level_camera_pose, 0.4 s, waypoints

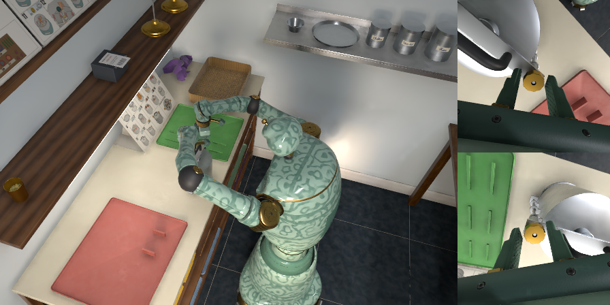R -70 1355 1252, 0 100 -1, 18 -1 -98, 36. L -128 1357 1093, -1 100 -1, 17 -1 -99, 36. Base. Camera 1556, 3 75 66, 100 -4 0
R483839563500600499518499402036 L468839523499600499517499401036 B500500500

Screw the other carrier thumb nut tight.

R482839563500600499518499402002 L468839523499600499516499401004
